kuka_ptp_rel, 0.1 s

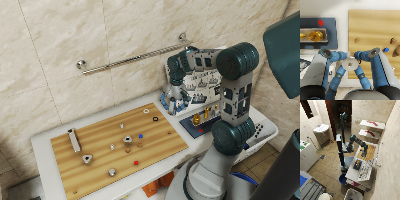R joints 98 -71 7 119 0 54 -39, 325 -309 141, 1 0 -100, 98 21 1, 36, tips 0 -26 157, 28 0 157, 0 29 157, -28 0 157. Torso joints 594. Base. Camera 55 463 916, 34 -66 -67, -88 -47 2

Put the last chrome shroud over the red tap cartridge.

PTP_REL {A1 2.14, A2 1.08, A3 -1.30, A4 0.75, A5 0.01, A6 0.55, A7 -3.22}
GRIP(21.4)
